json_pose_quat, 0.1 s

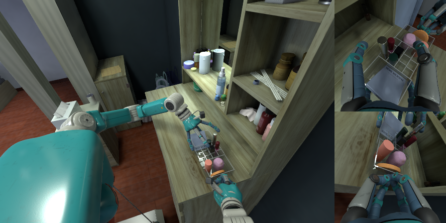R 529 16 36, 32 80 -50, 92 -38 -3, 0, tips 0 -4 121, 4 0 122, 0 5 123, -5 0 122. L 539 186 69, 43 -59 -68, -28 -80 52, 126, tips 0 68 124, 67 0 124, 0 -80 120, -72 0 124. Camera 318 -207 619, 13 75 -65, 96 -26 -11
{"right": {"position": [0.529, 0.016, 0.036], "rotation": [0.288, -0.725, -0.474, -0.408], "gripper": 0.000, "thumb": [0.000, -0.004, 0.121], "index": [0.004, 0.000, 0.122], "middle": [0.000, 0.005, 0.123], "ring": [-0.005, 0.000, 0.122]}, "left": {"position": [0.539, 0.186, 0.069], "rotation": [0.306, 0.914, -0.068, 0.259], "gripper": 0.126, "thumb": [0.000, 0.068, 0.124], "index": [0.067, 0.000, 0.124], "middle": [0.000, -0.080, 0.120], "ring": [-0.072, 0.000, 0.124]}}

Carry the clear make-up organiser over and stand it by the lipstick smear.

{"right": {"position": [0.527, 0.012, 0.037], "rotation": [0.289, -0.723, -0.476, -0.408], "thumb": [0.000, 0.031, 0.080], "index": [-0.040, 0.000, 0.054], "middle": [0.000, -0.040, 0.052], "ring": [0.040, 0.000, 0.053]}, "left": {"position": [0.533, 0.198, 0.068], "rotation": [0.328, 0.906, -0.107, 0.245], "gripper": 0.114, "thumb": [0.000, 0.066, 0.125], "index": [0.062, 0.000, 0.126], "middle": [0.000, -0.061, 0.127], "ring": [-0.062, 0.000, 0.127]}}
